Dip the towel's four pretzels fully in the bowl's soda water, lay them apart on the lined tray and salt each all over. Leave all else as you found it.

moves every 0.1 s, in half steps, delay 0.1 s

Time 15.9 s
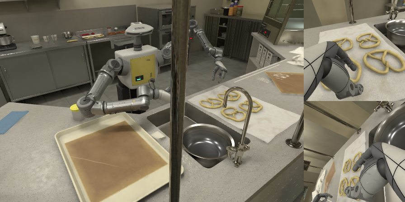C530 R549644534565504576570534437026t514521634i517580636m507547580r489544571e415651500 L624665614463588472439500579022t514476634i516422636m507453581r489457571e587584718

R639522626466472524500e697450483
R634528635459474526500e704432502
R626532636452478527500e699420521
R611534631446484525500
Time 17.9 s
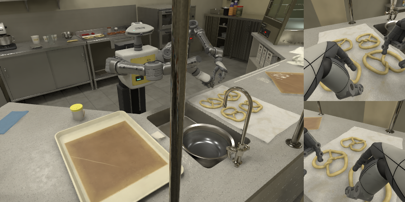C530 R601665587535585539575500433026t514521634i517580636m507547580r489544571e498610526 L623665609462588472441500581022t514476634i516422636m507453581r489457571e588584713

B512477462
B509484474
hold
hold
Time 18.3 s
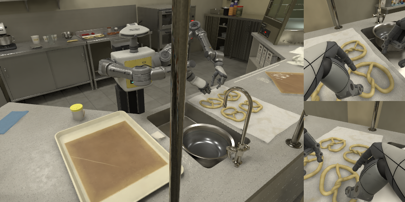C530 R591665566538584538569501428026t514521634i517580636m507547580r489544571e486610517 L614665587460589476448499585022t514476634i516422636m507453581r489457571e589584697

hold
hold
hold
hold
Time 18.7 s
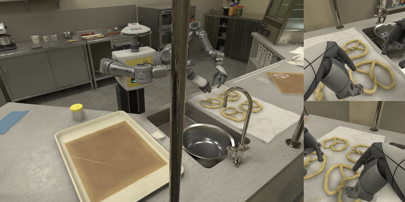C530 R593665569538585537569500428026t514521634i517580636m507547580r489544571e486610517 L616665590460588475447500585022t514476634i516422636m507453581r489457571e590584697

hold
R499498507
hold
hold
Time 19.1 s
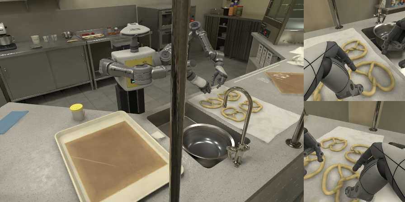C530 R592665569538585537569500428026t514521634i517580636m507547580r489544571e486610517 L615665590460588475447500585022t514476634i516422636m507453581r489457571e589584697

R509516484500502500500t500501500i499498500 L509516474501502498500
R522534469500506500500t500502500i500497499 L522534450501506498500
R535548459500508500500t501508499i501491498m500500498r500500498 L534548437501508498500
R538550459499508502500t500502500i500499500m500501500r500499500 L536550434500508497500
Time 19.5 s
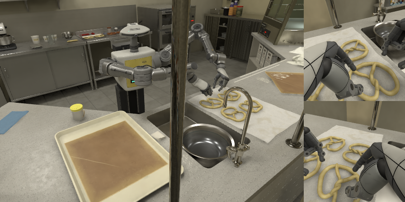C530 R596669565539585536568500426023t514522634i517577635m507547580r489544571e487613518 L619669584459589477450499586022t514476634i516422636m507453581r489457571e595587693

R534550461497508500500t500503500i500497500m500500499r500499500 L532550438500506497500
R529548467498508499500t499498501i499504501m500500501r500500501 L524548444500506497500
R521550476498506499500 L516548461500504497500
R512548486497504500500 L507548477500502497500
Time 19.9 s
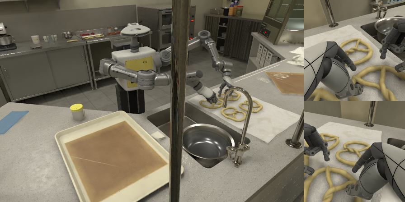C530 R604680557540586533564501423020t514525634i517576635m507547580r489543571e490620520 L626680571459589480454499589022t514476634i516422636m507453581r489457571e606599682

R504544495 L502546491500500497500
R500538503499500502500 L497538497501500496500
R497522503 L494522500
R497506500
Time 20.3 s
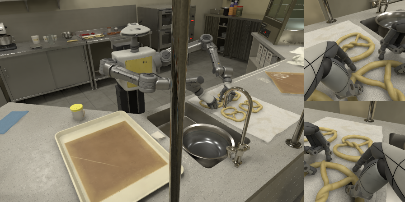C530 R605690556539586532563500422022t514524634i516578636m507547580r489543571e492626523 L626690569460590481455499589022t514476634i516422636m507453581r489457571e610606677

hold
hold
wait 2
Rt500500499 L496496499
hold
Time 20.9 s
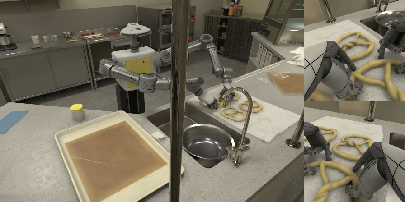C530 R605690556539586532563500422022t514524634i516578636m507547580r489543571e492626523 L626690569461590481455500589022t514476634i516422636m507453581r489457571e610606678

hold
L496498499
Rt500500501
hold
Rt500502501i500496500 Lt501497500i500504500
Rt501505500i500495500 Lt501495500i500506500
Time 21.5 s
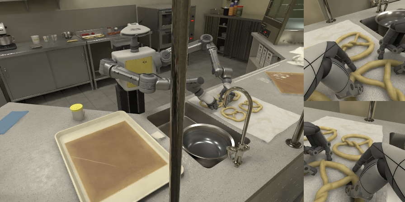C530 R605690556539586532563500422022t514524634i516578636m507547580r489543571e492626523 L626690569461590481455500589022t514476634i516422636m507453581r489457571e610606677

Rt501506500i500494500 Li500506500
Rt501506500i500494500 Lt501496500i500506500
Rt501505500i500494500 Lt500497500i500506499
Rt501505500i500494500 Lt500497500i500507499
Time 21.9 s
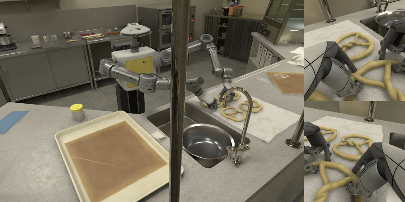C530 R605690556539586532563500422013t515530635i517572636m507547580r489543571e492626523 L626690569461590481455500589014t515471634i517428636m507453581r489457571e610606677

Rt501505500i500493500 Lt500496500i500506500
Rt501506500i501493500
Rt501506499i501492499 Lt501496500i501506500
Rt501507499i501491499 Lt501495500i501508499
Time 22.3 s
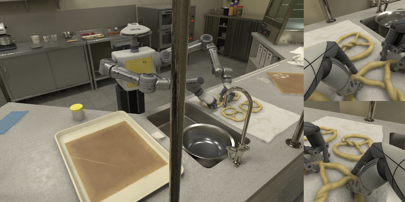C530 R605690556539586532563500422007t516534635i516567637m507547580r489543571e492626523 L626690569461590481455500589008t515468634i516433636m507453581r489457571e610606677

Rt501507499i501491499 Lt501495500i501508499
Ri500496499 Lt501494500i501508500
Ri501492498 Lt501493499i500503499
Rt501507498i502490497m500500497r500500497 Lt501492499
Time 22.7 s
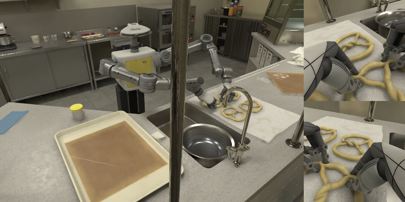C530 R605690556539586532563500422002t516537635i517563637m507547580r489543571e492626523 L626690569461590481455500589004t516466635i517438637m507453581r489457571e610606677

Rt501507498 Lt501496499i501505499
Rt501507498m500500496r500500497 Lt501493498i502511498m500500498r500500498
Rt501506498m500500497r500501497 Lm500500497r500500497
Rm500500497 Lt501493498m500500496r500500497
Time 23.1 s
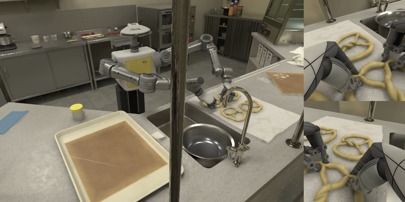C530 R605690556539586532563500422000t516538635i518561636m507547577r489543568e492626523 L626690569461590481455500589002t516464635i517438637m507453580r489456571e610606677

Lm500500497r500500497
Rr500500499 Lm500500497r500499497
hold
R491470511500502500500 L491472508m500499498
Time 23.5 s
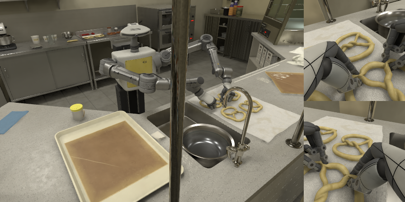C530 R605690556539586532563500422000t516538634i518560636m507547574r489544566e492626523 L626690569461590481455500589000t516463635i518441636m507453576r489456567e610606677

R481422525499504502500 L480422523
R468372522497506500500 L466372521498498499500
R453342499496508502500 L453342499
R440340450497510503500 L440340448501500498500
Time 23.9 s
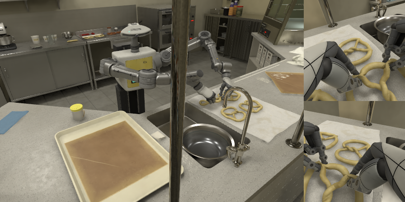C530 R602677559539587530561500421000t516538634i518559636m507547574r489544566e491617522 L623677572461590480454500589000t516463635i518442636m507452574r489455566e605598683

R429356393499510504500e419428443 L427356389
R415394342500514506500 L415394339501498498500e568564385
R403440310498516506500 L404442308e577584329
R392474295498516506500 L393474294498498499500e561582286
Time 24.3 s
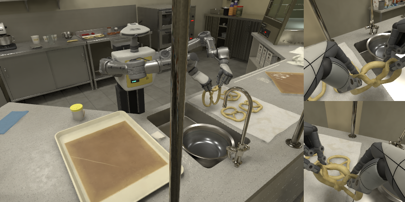C530 R588648541540588525554500416000t516538634i518559636m507547574r489544565e475600511 L610648553462591481453500589000t516463635i518442636m507452574r489455566e610601674

R387492291498516506500 L387490291498496499500e530574261
R389512301496518507500 L386512298500496497500e499564266
R399544320496516507500 L396546315500496494500e472564288
R427594365496512507500 L422598361500498494500e465574342
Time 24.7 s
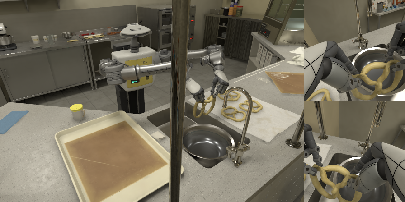C530 R567646498539590519544500410000t516538634i518559636m507547574r489544565e449602497 L588646510463591481452499587000t516463635i518442636m507452574r489455566e618616628

R461650426495506509500 L456654425501498493500e473594413
R491674471495504509500 L489678470501500493500e483604467
R513664482 L511670481500500494500e481604476
R522636471497500503500 L521644470e477586472
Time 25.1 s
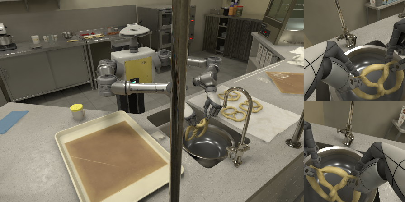C530 R556674478534593515539500408000t516538634i518559636m507547574r489544565e442616493 L578673490468593483451499587000t516463634i518443636m507452574r489455566e612632606

R524614457497500503500 L524622457500500497500e472568465
R528596450 L528604450
R529588448 L530596450500500497500
R524568463 L524574463
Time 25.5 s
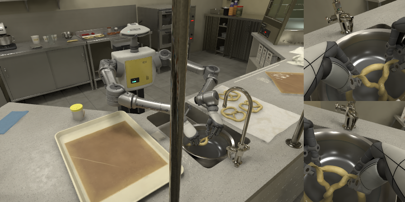C530 R561699469532594514539501408000t517538634i518559636m507547574r489544565e450631495 L583698481469594483451499587000t516462634i518443636m507452574r489455566e607646599

R512534484497500500500 L513540485
R503504500
hold
R499494504498502499500 L497498503500500497500
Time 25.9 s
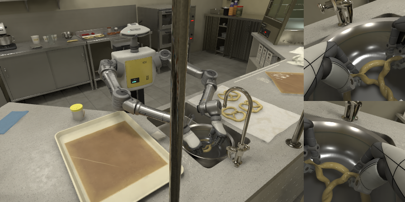C530 R565709464531594514539500408000t517538634i518559636m507547574r489544565e456638498 L586708476469594483451499587000t516462634i518443636m507452574r489455566e603651595

R499498502
hold
hold
hold
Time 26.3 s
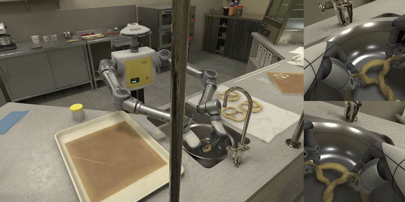C530 R565708464532594513538500408000t517538634i518559636m507547574r489544565e456637498 L586708476470594483451500587000t516462634i518443636m507452574r489455566e603651595

hold
hold
hold
hold
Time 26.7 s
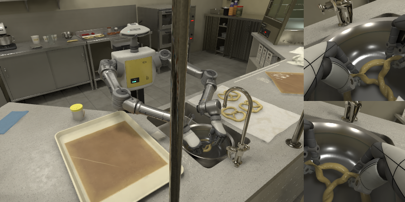C530 R565708464532594513538500408000t517538634i518559636m507547574r489544565e456637498 L586708476470594483451500587000t516462634i518443636m507452574r489455566e603651595

hold
hold
hold
hold
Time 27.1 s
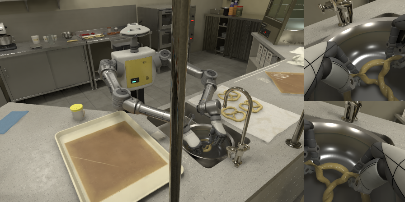C530 R565708464532594513538500408000t517538634i518558636m507547574r489544565e456637498 L586708476470594483451500587000t516462634i518443636m507452574r489455566e603651595

hold
R487458521501500498500 L487460521499500502500
R477418538 L477418538
R471382546501500496500 L474382549497500503500e532440533
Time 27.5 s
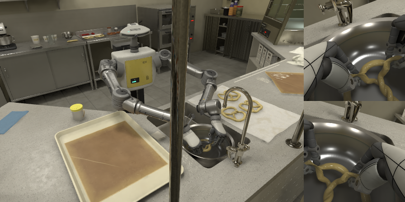C530 R564704466532594513538500408000t517539634i518558636m507547574r489544565e452632496 L585704478470594483451500587000t516462634i518443636m507452574r489455566e606648599

R471366546 L473366546e529426528
R477346536504498495500 L480346535498500506500e523418520
R482330527504498495500 L483328525499500507500e515410513
R483316517505500494500 L484316518499502507500e509400505
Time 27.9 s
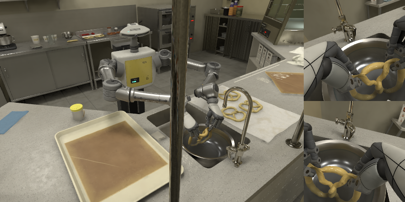C530 R559680474535593514538499408000t517538634i518558636m507547574r489544565e445620494 L581680486468593481450501587000t516462634i518443636m507452574r489455566e611637604

R468320512502502494500 L470320513498502506500e498406493
R414352492501506493500 L416350493495504506500e482430463
R355392469501510493500 L356390471495506503500
R303444446500516494500 L304446449496508502500
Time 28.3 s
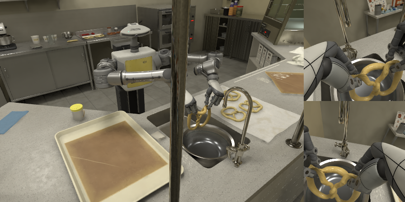C530 R548643475540591513535498406000t517538634i518558636m507547574r489544565e426600493 L570643487463590478452501588000t516462634i518443636m507452574r489455566e608617598

R280480433498520496500 L280480436494508500500e414500367
R276496435498520496500 L278498435494508500500e397504366
R276498438498520496500 L281498438493508502500e382504371
R279498441495518496500 L283498442493508502500e364500379
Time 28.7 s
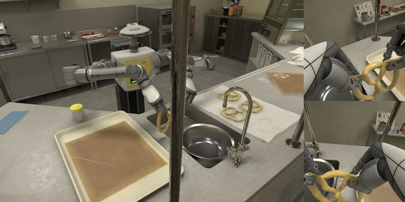C530 R510639463545589507524496403000t517539634i518558636m507547574r489544565e395600497 L531638475462590478456503590000t516462634i518443636m507452574r489455566e594616578

R286506441494518498500 L289504444492508501500e351502392
R326536447496516499500 L329536450492506501500e369524419
R379568453498512499500 L382570456493504502500e406548447
R453596457499506502500e474510515 L456598456495502503500e447568473
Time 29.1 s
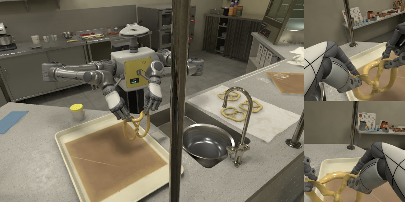C530 R468641450548588498511492401000t517539634i518558636m507547574r489544565e362601514 L489641463461589477461507592000t516462634i518443636m507452574r489455566e566617556

R508606454496504502500e522540471 L512608452495500503500e475576492
R539600449 L544604446494500500500e490576499
R543594442494502500500 L548594441493500499500e487564499
R541582440 L544586440e480556499
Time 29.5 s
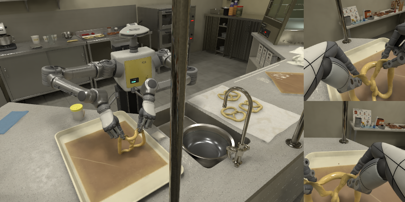C530 R465662440548588496508491401000t517539634i518558636m507547574r489544565e363608511 L485661453460588475462509592000t516462634i518443636m507452574r489455566e559630553

R539576443493500499500 L543580442494498498500e474550499
R539568446 L544572446494498498500e468542494
R539562449494500500500 L545564449493500499500
R539554449494502500500 L543558450494500500500
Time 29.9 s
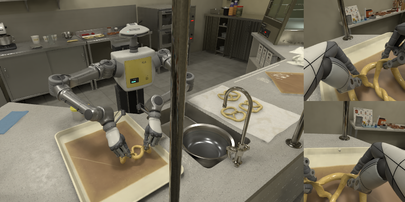C530 R472679427548587493508487401000t517539634i518558636m507547574r489544565e374618502 L492678440462588472462513592000t516462634i518443636m507452574r489455566e554639552

R535548454494502500500 L541552453496498499500
R524530473 L528532471
hold
hold
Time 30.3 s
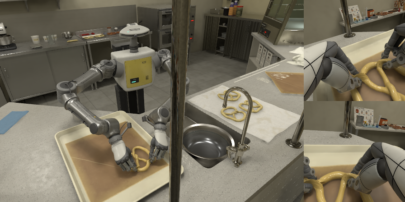C530 R478689418548587491508485401000t517539634i518558636m507547574r489544565e384625497 L498688430462587470462515592000t516462634i518443636m507452574r489455566e547644551

R502496504498500499500
hold
hold
hold
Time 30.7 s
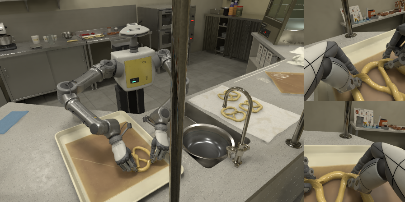C530 R478689418548587490508484402000t517539634i518558636m507547574r489544565e384626497 L499688430462587470462515591000t517462634i518443636m507452574r489455566e547645551

hold
hold
hold
hold
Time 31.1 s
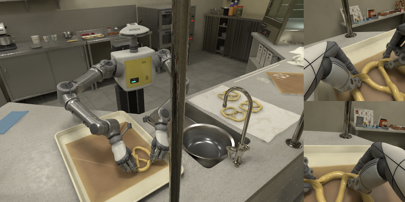C530 R478689418548587490508484402000t517539634i518558636m507547574r489544565e384626497 L499688430462587470462515591000t517462634i518443636m507452574r489455566e547645551

R503498503t500503499i500497499 Lt500497499i500503499
Rt499496500i499506500m500500503r500500502 Lt499504500i499494500m500501503r500501502
Rt498488500i498516500m500500505r500499505 Lt498512500i498480501m500501505r500501505
Rt498485500i499519500m500500506r500499506 Lt498514500i499480499m500500506r500501505
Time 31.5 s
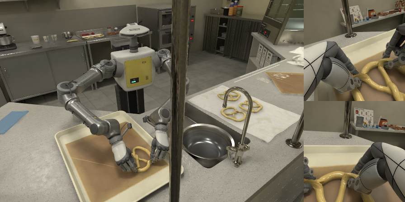C530 R479689417548587490508484402000t516537634i517561636m507547576r489544567e384626497 L500688430462587470462515591000t516463634i518440636m507453576r489456567e547645551

Rt498488500i499514500m500500502 Lt498514500i499486499m500500502
Rm500500501r500500501 Lt498510500m500500502
Rt499495501 Lt499508500m500500501
Rt499495501m500500501
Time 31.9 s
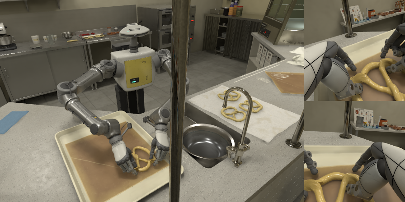C530 R479689417548587490508484402021t514525634i516578636m507547580r489543571e384626497 L500688430462587470462515591022t514476634i516422635m507453580r489457571e547645551

hold
hold
L500498503
R502498504t499496500
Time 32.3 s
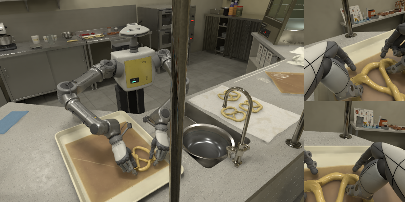C530 R479688417548587490508484402022t514524634i516578636m507547580r489543571e384626497 L500688430462587470462515591024t514478633i516422635m507453580r489457571e547644551

R497482503 L502482507t500502501
R493454502t499496500 L505454510
R484428512500500497500t500500501 L502428523499500502500t500499501e528462501
R474414533502500494500t500502500 L490414542499502504500t501497500e545458510
